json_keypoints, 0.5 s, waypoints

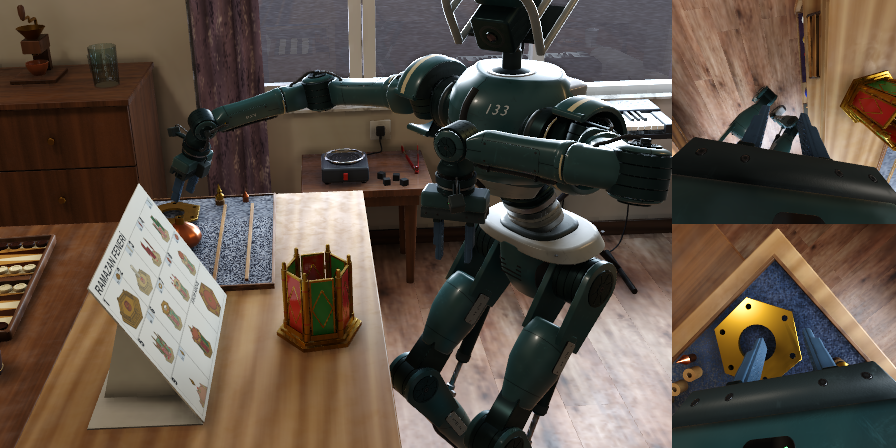R 478 -680 61, 19 -35 -92, -87 -49 1, 52. L 338 192 197, 0 0 -100, 60 -80 0, 40. Base. Camera 1232 1194 880, -49 -76 -42, -83 56 -3
{"right": {"points": [454.9, -637.6, 170.6, 509.4, -662.2, 60.5, 447.0, -697.6, 61.0]}, "left": {"points": [338.0, 191.6, 317.2, 355.8, 167.5, 197.2, 319.8, 215.7, 197.2]}, "base": [0.0, 0.0, 0.000]}

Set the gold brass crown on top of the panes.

{"right": {"points": [455.4, -639.4, 137.4, 507.4, -665.4, 27.4, 450.1, -698.0, 27.7]}, "left": {"points": [337.8, 191.7, 316.9, 355.6, 167.7, 196.9, 319.6, 215.9, 197.0]}}
